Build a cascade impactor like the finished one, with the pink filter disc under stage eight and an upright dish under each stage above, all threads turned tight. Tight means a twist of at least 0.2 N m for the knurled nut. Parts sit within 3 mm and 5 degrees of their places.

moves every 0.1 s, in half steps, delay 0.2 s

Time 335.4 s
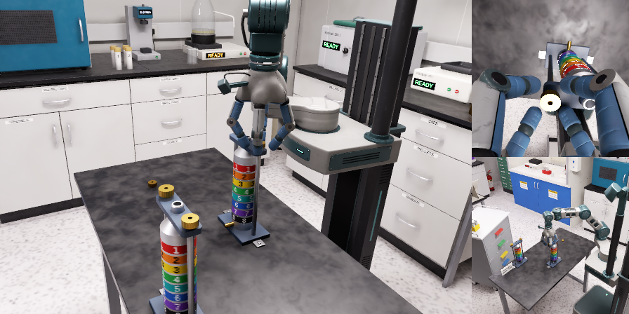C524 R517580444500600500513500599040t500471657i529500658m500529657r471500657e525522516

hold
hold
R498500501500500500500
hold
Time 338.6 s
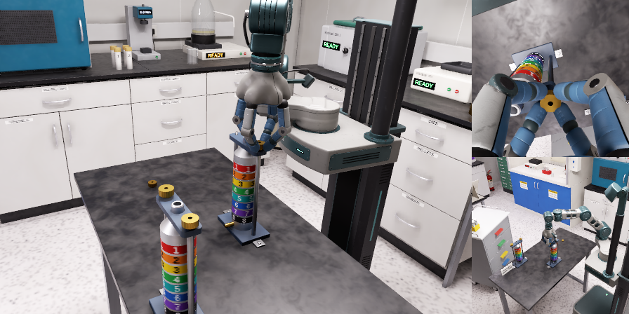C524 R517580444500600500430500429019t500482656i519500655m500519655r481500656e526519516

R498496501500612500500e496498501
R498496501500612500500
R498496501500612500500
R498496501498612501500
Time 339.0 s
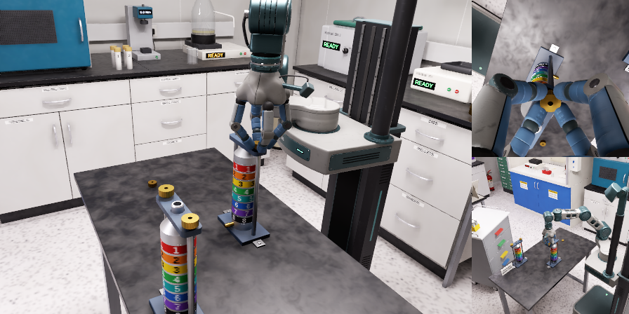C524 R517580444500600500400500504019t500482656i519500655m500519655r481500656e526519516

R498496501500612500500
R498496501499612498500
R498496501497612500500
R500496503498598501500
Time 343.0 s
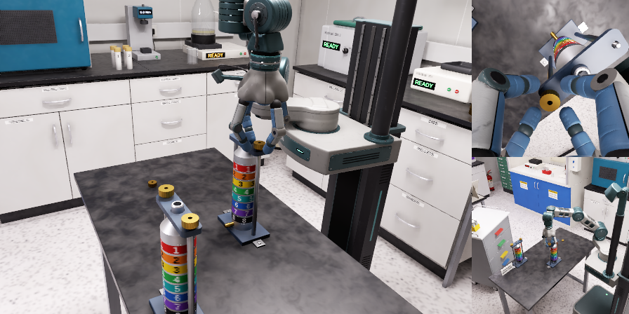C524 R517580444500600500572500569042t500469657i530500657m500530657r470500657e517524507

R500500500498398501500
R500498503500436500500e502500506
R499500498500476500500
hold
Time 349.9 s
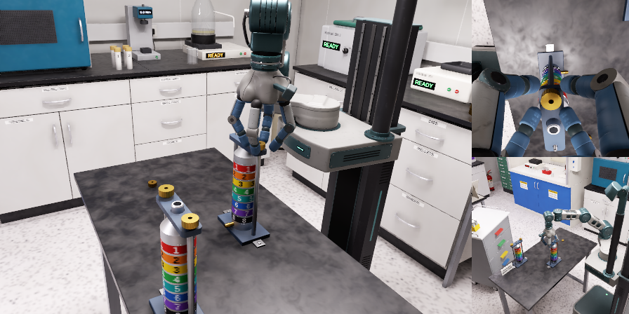C524 R517580444500600500401500514042t500470658i530500658m500530658r470500657e525525515

R501500502502390499500
R503498500500390500500
R500500500500390500500e498498501
R498502501500392500500e505496503
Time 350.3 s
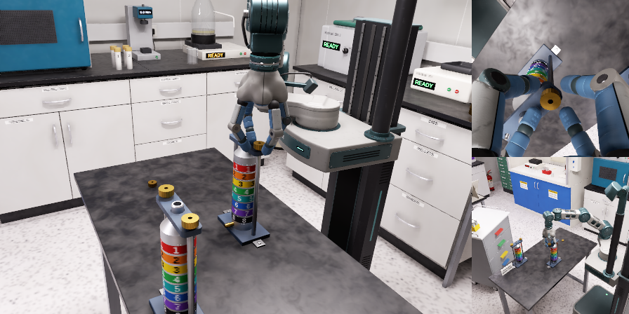C524 R517580444500600500422500437042t500470658i530500658m500530658r470500657e524524515

R501500502500390500500
R500498500500390500500
R499500498500390500500
R500500500500390500500
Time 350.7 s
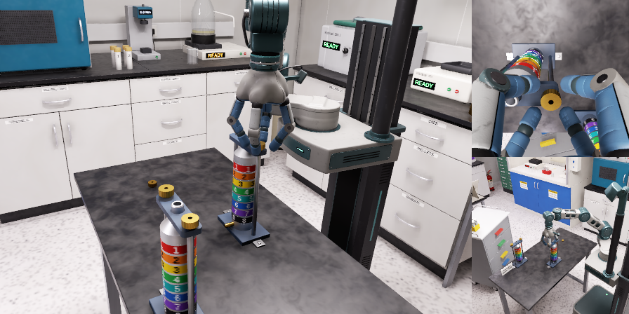C524 R517580444500600500493500400042t500470658i530500658m500530658r470500657e523523515

R501500502500390500500
R500500500500392500500
R500500500500392500500
R500502500501392502500
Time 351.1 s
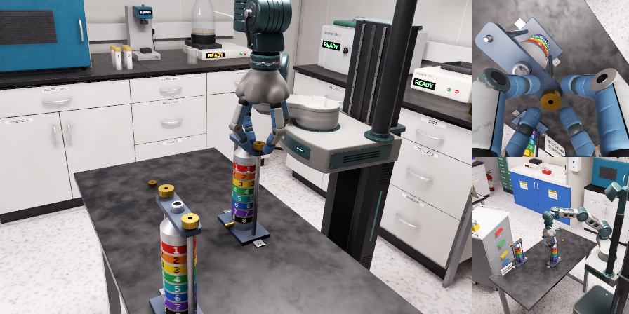C524 R517580444500600499568500427042t500470658i530500658m500530658r470500657e520524512

R500502500501390502500
R500500500502390499500
R500500500502392499500
R500500500500392500500e494498487
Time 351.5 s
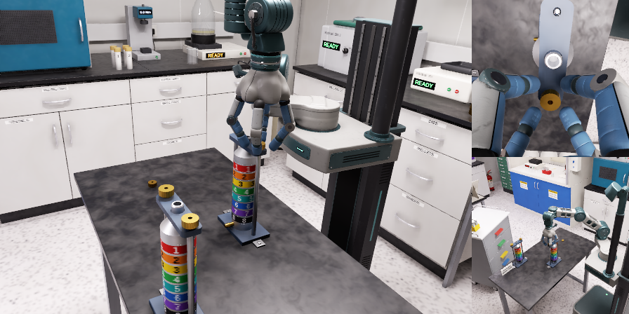C524 R517580444499600500600501500042t500470658i530500658m500530658r470500657e517524508

R500500500500390500500e500500500
R500500503500390500500e500500503
R500500500500390500500e500500500
R500500500500398500500e500500500
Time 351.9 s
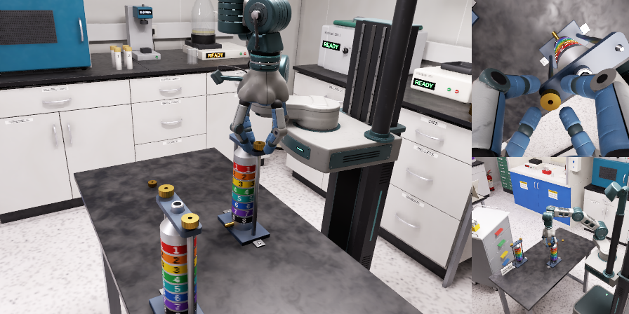C524 R517580444500600500569500573042t500470658i530500658m500530658r470500657e516524507

R500500500500436500500
R500498500500476500500
R500500500
hold
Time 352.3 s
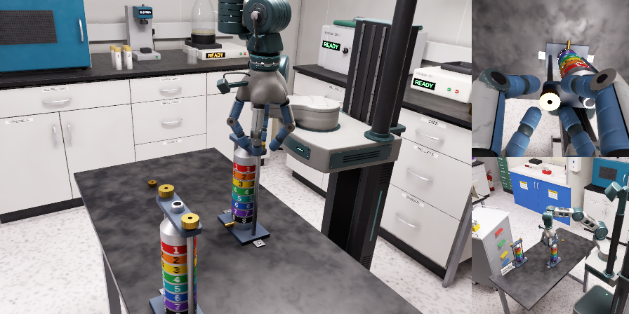C524 R517580444500600500516500599042t500470658i530500658m500530658r470500657e516523506

Rt500506500i493500500m500494500r506500500
R500498500500502500500t500503499i496500499m500496499r503500499
R500500500500506500500t500511496i483500493m500484494r516500494
R500500500500508500500t500505500i494500500m500495500r505500500
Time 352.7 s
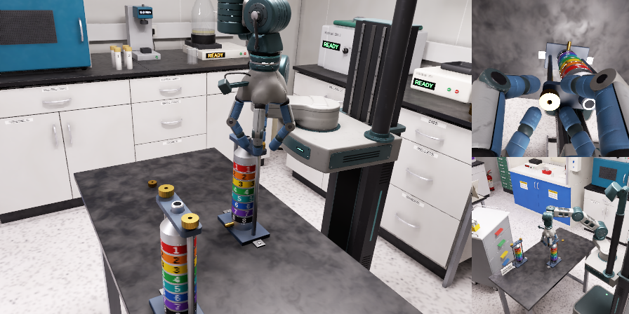C524 R517580444500600500516500599037t500472658i528500658m500528658r472500657e516523506

R500500500500510500500t500502501i498500501r502500501
R500498500500516500500t500498501i501500501m500501501r499500501
R500500500500524500500t500508495i486500492m500486492r514500492
R500500500500542500500t500521489i470500482m500470482r530500482
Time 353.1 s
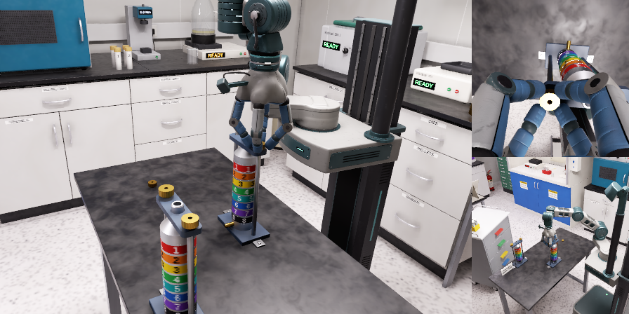C524 R517580444500600500522500597025t500477657i521500657m500522657r478500657e516523506

R500500500500558500500t500523487i466500477m500466478r534500478
R500498500498566501500t500521489i467500478
R500498500498568501500t500520489
R500498500500568500500
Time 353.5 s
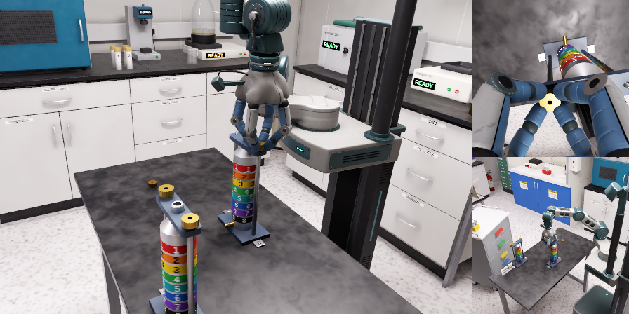C524 R517580444500600500554500584019t500481655i518500655m500519655r481500655e517524509

R500498500500566500500r532500479
R500498500500566500500
R498498501500566500500
R498498501500566500500
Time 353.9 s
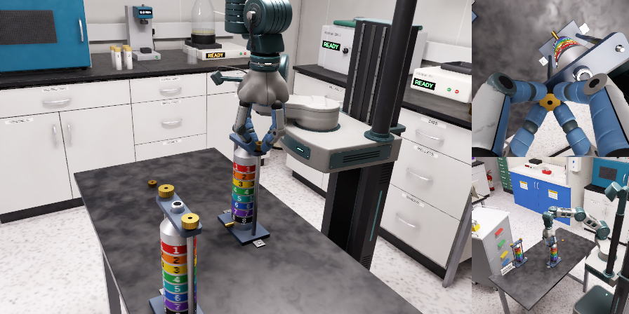C524 R517580444500600500588500548019t500481655i518500655m500518655r481500655e519524511

R500498500500566500500
R500498500500566500500
R498498501498566501500
R498498501500568503500
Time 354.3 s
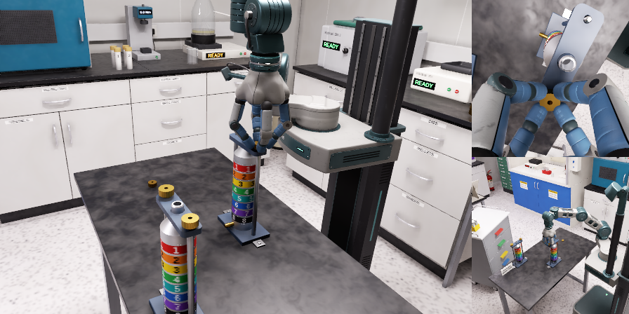C524 R517580444501600500600499500019t500481655i518500655m500518655r481500655e521523513

R498498501501568502500
R498498501500566500500
R498498501500566500500
R498498501500566500500
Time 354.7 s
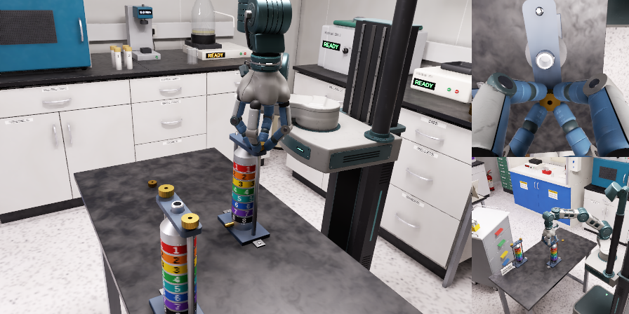C524 R517580444500600500587500451019t500481655i518500655m500518655r481500655e523524515

R498498501500566500500
R498498501500566500500
R498498501500566500500
R498496501500566500500
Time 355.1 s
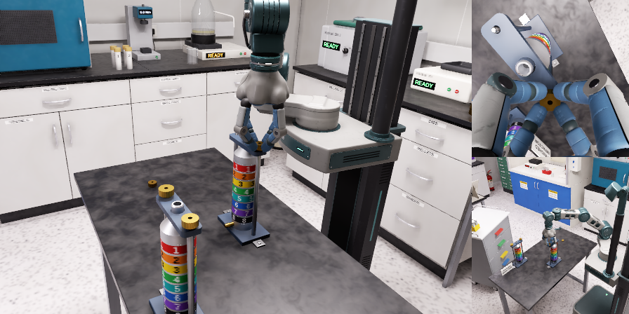C524 R517580444500600500554500416019t500481655i518500655m500519655r481500655e525523516

R498498501500566500500e504490502
R498498501500566500500
R498498501500566500500
R498498501500566500500
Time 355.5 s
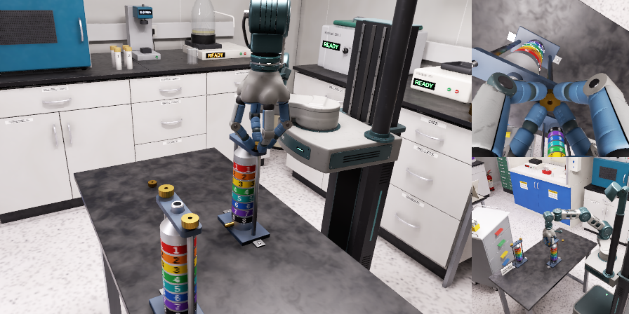C524 R517580444500600500507500400019t500481655i518500655m500519655r481500655e526521516

R498496501502566499500
R498496501502568499500
R498498501500568500500
R500498503500566500500
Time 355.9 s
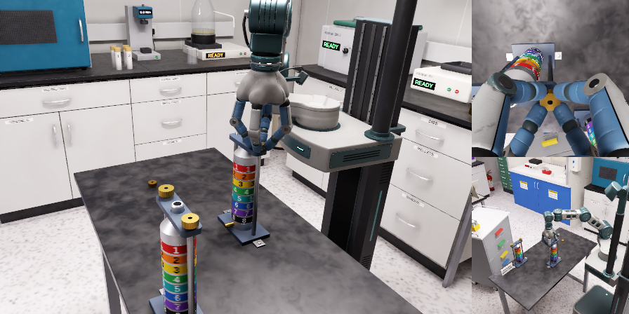C524 R517580444500600500458500409019t500481655i518500655m500518655r481500655e527523515

R500498503500566500500e486452509
R500498503500566500500
R500496503499566498500
R500496503500566500500
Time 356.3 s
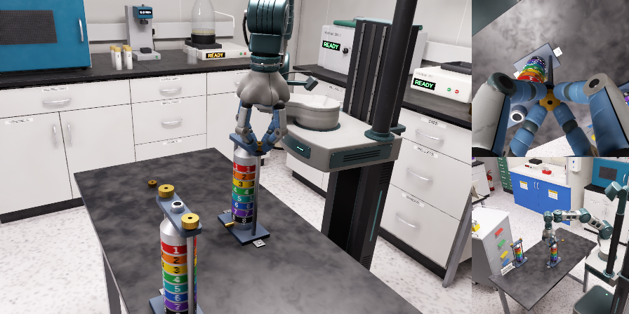C524 R517580444500600500419500441019t500481655i519500655m500518655r481500655e526518516

R500498503500566500500
R500496503500566500500
R500496503500566500500
R500498503500566500500
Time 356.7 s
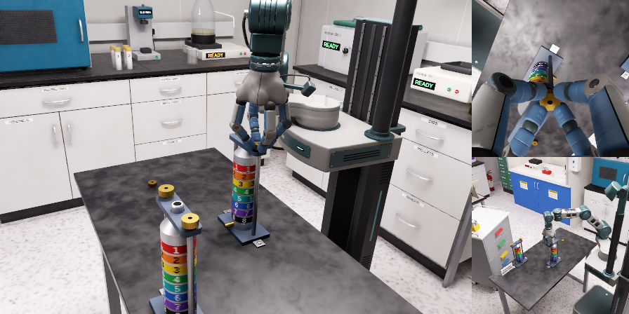C524 R517580444500600500401500486019t500481655i519500655m500518655r481500655e526517516

R500496503500566500500
R500496503500566500500
R500496503500566500500
R501496502499566498500
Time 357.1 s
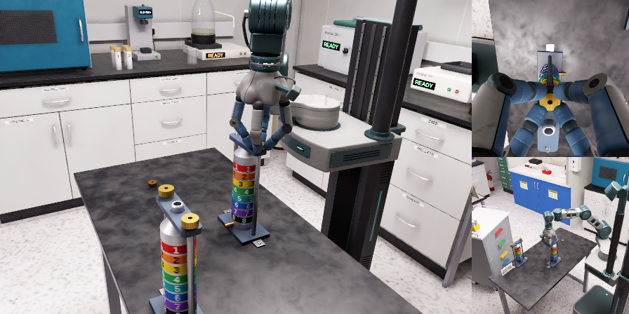C524 R517580444500600500406500535019t500481655i518500655m500518655r481500655e526517516

R501496502499562498500t500520489i467501478m500467478r532501479
R501496502500538500500i467501478r532501479
R500496500500514500500i467501478r532501479
Ri467501478r532501479
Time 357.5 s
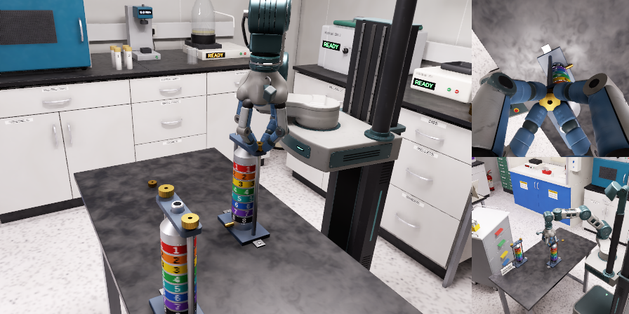C524 R517580444500600500432500574019t500481655i518500655m500518655r481500655e526518516

Ri467501478r532501479
R501496502500502500500i467501478r532501479
R501496502500520500500i467501478r532501479
R501498502500542500500i467501478r532501479
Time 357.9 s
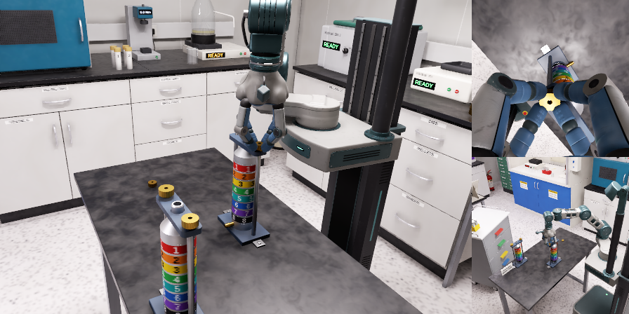C524 R517580444500600500434500576019t500481655i518500656m500518655r481500655e526518516

R501496502500552500500i467501477r532501478
R500496500500554500500i467501477r532501478
R500496500500554500500i467501477r532501478
R500496500500554500500i467501477r532501478
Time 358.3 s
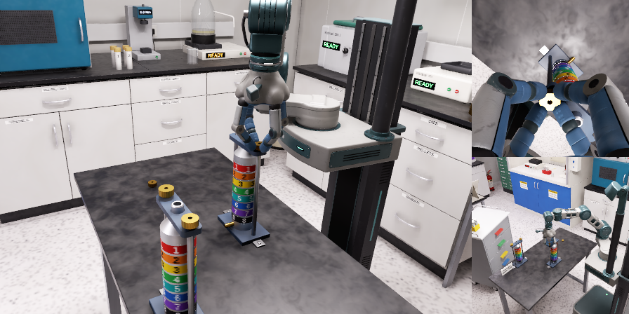C524 R517580444500600500460500592019t500481655i518500656m500518655r481500655e526518516

R500496500500546500500i467501477m500467477r532501478
R500496500500538500500i467501477r532501478e500506500
R498496501498534501500i467502477r532502478
R500496500500540500500i467502477r532502478
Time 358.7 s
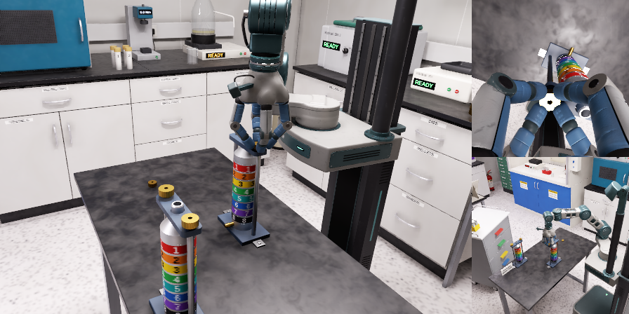C524 R517580444500600500495500600019t500481655i518500656m500518655r481500655e526518516

R500496500500548500500i467502477r532502478
R500498500499554498500t500519490i467502478r532502479
R500498500500554500500i467502477r533502478
R500496500498554501500i467502478r532502479
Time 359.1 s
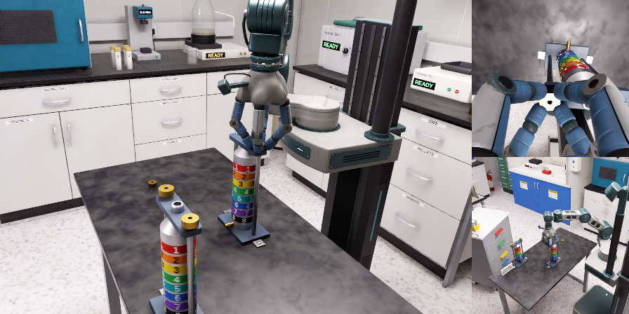C524 R517580444500600500527500596019t500481655i518500656m500518655r481500655e529525514

R500498500500554503500i467502477r533502478
R500496500501554502500i467502477r533502478
R500498500501552502500i467502477r533502478
R500498500501536502500i467502477r533502478
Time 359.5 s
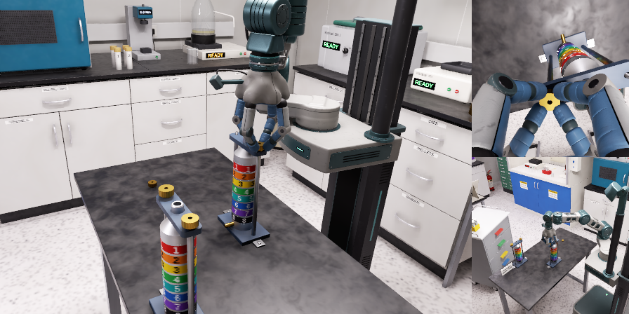C524 R517580444500600499563500577019t500481655i518500656m500518655r481500655e531524510

Ri467502477r533502478
Ri467502477r533502478
Ri467502477r533502478
R500496500500500500500t500517491i471502481m500471481r528502482
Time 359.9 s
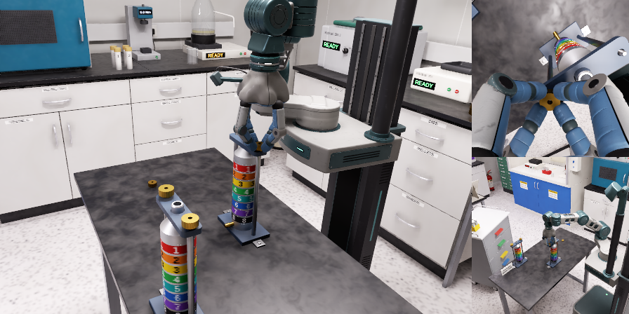C524 R517580444500600500578500562019t500481655i518500656m500518655r481500655e532524507

Rt500507497i487501494m500487494r513501494
R498496501500498500500t500499500i501500500m500501500r499500500
R498498501500494500500t500497500i503500500m500503500r497500500
R500498500500492500500t500496500i504500500m500504500r496500500e500498494
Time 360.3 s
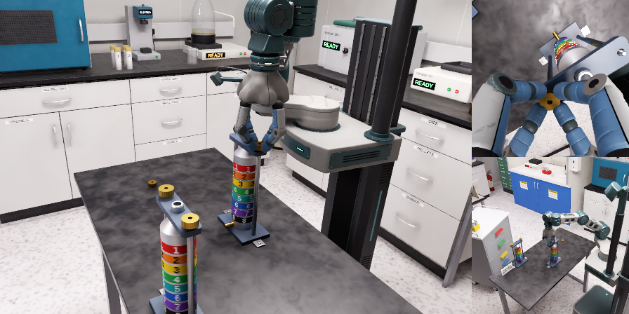C524 R517580444500600500578500563021t500480656i519500656m500519656r480500656e532524507

R500498500500482500500t500492500i508500500m500508500r493500500e502498490
R500500500500466500500t500493501i508500501m500508501r492500501e502500490
R500500500500438500500i507500501r494500501
R500502500500410500500t500498501
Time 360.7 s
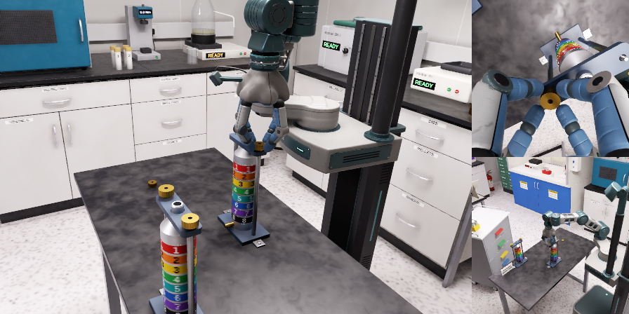C524 R517580444500600500568500573036t500472656i526500656m500527656r473500656e532524506

R500500503500394500500
R501500502500390500500t500499501
R500500500500390500500
R500500500499390498500m500501500
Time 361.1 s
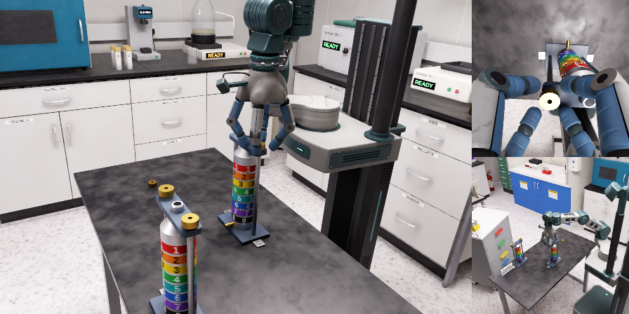C524 R517580444500600501501499600040t500470657i530500657m500529657r470500657e531523509

R498498501499390498500
R498496501499390498500
R500498500499390498500
R500498500499392498500
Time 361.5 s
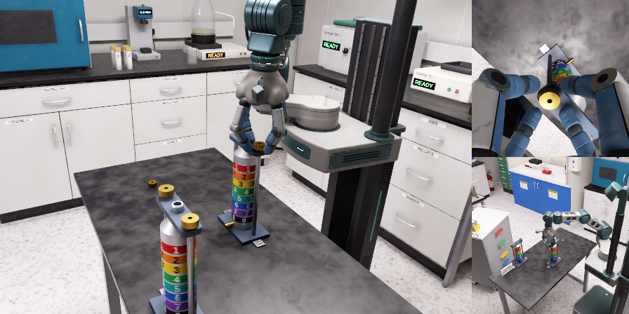C524 R517580444500600501427499569042t500470658i530500657m500530657r470500657e529523513

R500498500499392498500
R497498500500392500500
R499498498500390500500
R500496497499390498500
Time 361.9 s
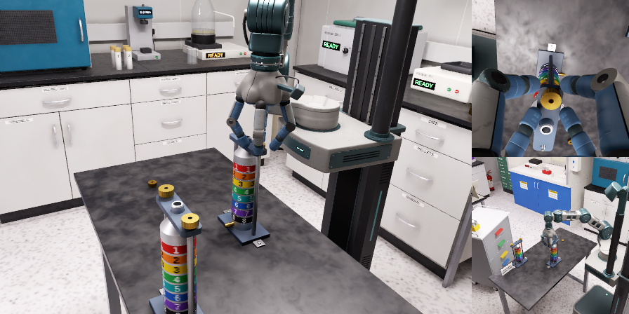C524 R517580445500600500400500494042t500470658i530500657m500530657r470500657e527523515

R499500498500392500500
R498502501500392500500
R500502500500390500500
R503500500500390500500
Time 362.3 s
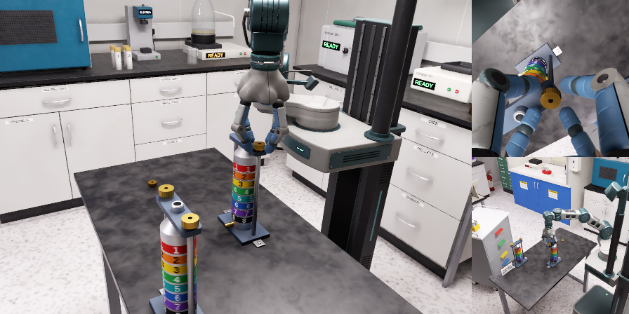C524 R516580444499600500436500423042t500470658i530500657m500530657r470500657e524525515

R500502500502392499500
R498500501502392499500
R500500500500390497500
R501500502502390499500
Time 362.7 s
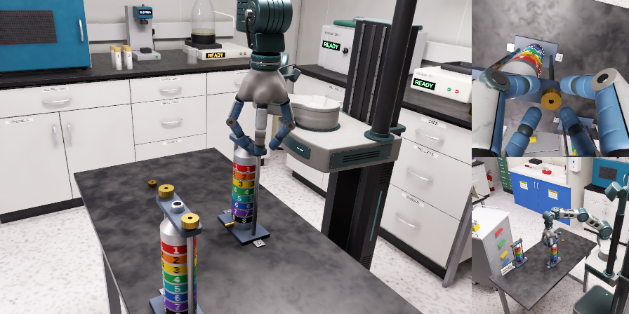C524 R517580444499600500513500401042t500470658i530500657m500530657r470500657e521524513

R500500500500390500500
R500502500500392500500
R500500500500392500500
R500500500502390499500
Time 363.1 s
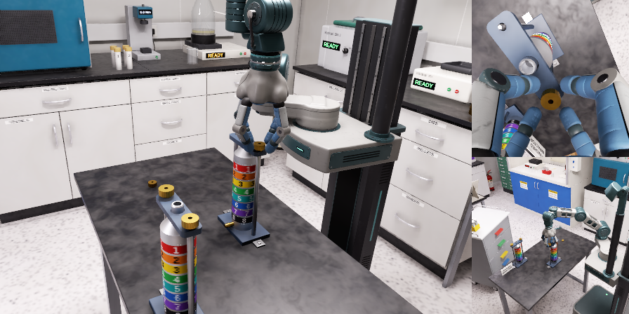C524 R517580444500600499582500442042t500470658i530500657m500530657r470500657e518524510

R500500500502390499500e494498487
R500502500500394500500e498498494
R500500503500428500500
R500500500501470502500
